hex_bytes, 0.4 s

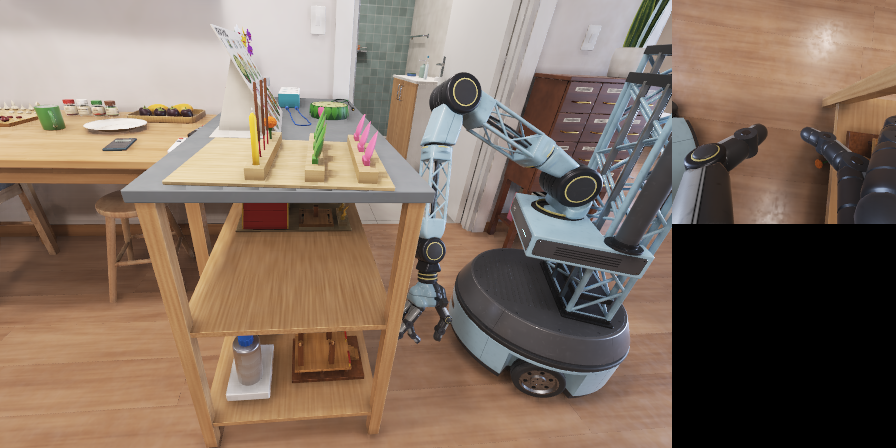R 325 772 692, 6 91 -40, -98 -1 -18, 44, tips 0 -35 176, 30 125 157, 0 33 178, -30 125 157. Base. Camera 1072, 2 48 87, 100 -5 0

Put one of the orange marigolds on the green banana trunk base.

5A59179E94EC92FDA7B5B800800800800800800800800800800800800800800800
